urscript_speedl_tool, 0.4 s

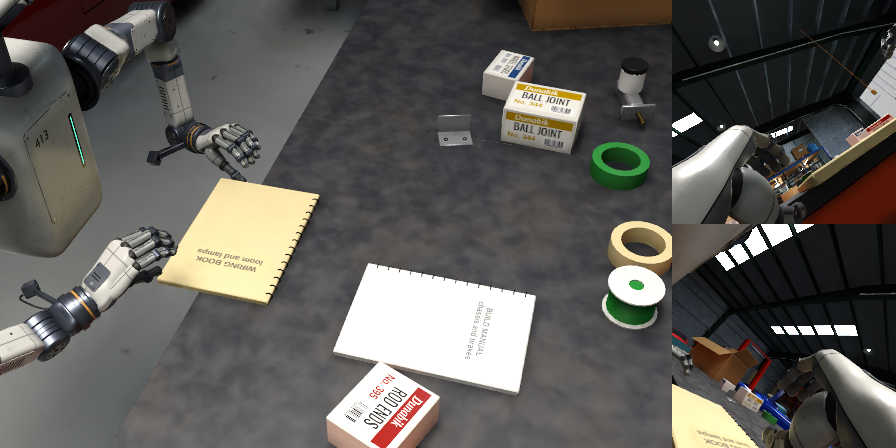R -323 958 1002, 66 43 61, 32 -90 30, 45, tips 16 17 124, 21 77 125, 4 77 125, -12 78 122, -28 80 109. L -219 1045 1338, 67 37 -64, -25 93 28, 45, tips 16 -17 125, 21 -78 125, 4 -77 125, -13 -78 121, -27 -80 109. Camera 1066, -2 67 74, 100 3 0

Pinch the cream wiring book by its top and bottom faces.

speedl(in_tool([-0.040, 0.102, -0.083, -0.51, -0.12, 0.02]), a=5) # right
rq_move(133) # right
set_thumb([0.000, 0.000, 0.000]) # right
set_index([0.000, 0.000, 0.000]) # right
set_middle([0.000, 0.000, 0.000]) # right
set_ring([0.000, 0.000, 0.000]) # right
set_little([0.000, 0.000, 0.000]) # right
speedl(in_tool([0.016, 0.034, 0.005, 0.63, -0.34, -0.13]), a=5) # left
rq_move(133) # left
set_thumb([0.000, 0.000, 0.000]) # left
set_index([0.000, 0.000, 0.000]) # left
set_middle([0.000, 0.000, 0.000]) # left
set_ring([0.000, 0.000, 0.000]) # left
set_little([0.000, 0.000, 0.000]) # left
